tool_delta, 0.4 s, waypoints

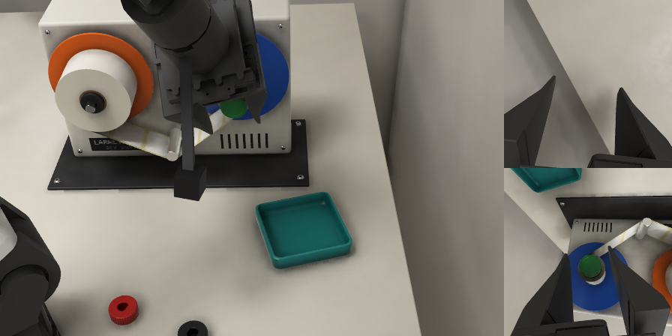R -37 385 533, 20 79 58, -97 24 0, 47. L -317 388 973, 53 85 2, -63 41 -66, 75. Camera 509, -3 64 76, 100 4 0

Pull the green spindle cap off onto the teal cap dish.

R482495513500500504500
